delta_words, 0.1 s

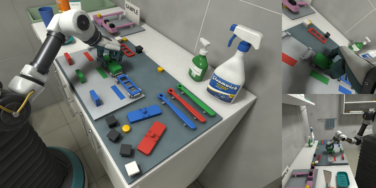R -107 431 600, 2 100 1, 81 -2 58, 32, tips 14 23 124, 23 70 125, 7 71 124, -10 43 56, -22 42 51. Base. Camera 485, 3 71 70, 100 -4 0

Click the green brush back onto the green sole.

R down 1 near 1 tipnear 1 tipleft 1 close 15t505540483i498480494m499481494r499500500l500500500 B500500500
